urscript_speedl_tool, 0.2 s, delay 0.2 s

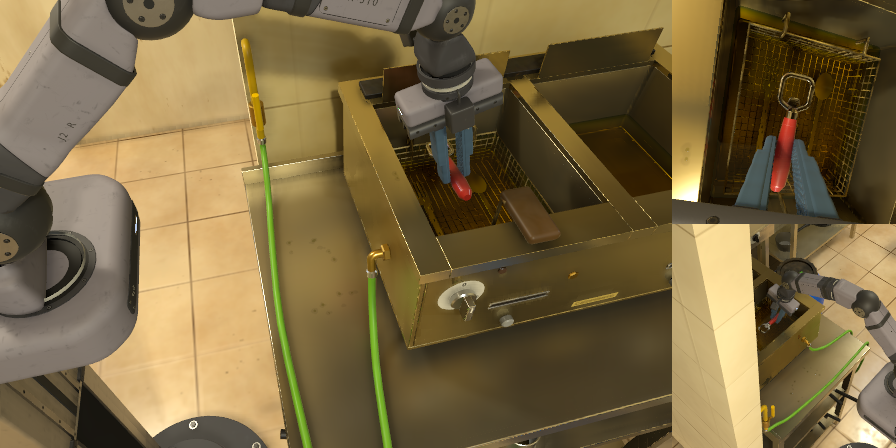R 170 522 563, 22 97 9, 94 -24 26, 20. Camera 774, -1 75 66, 100 2 0

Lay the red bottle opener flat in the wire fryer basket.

speedl(in_tool([0.001, 0.008, 0.197, -0.07, 0.00, 0.01]), a=5)
rq_move(255)
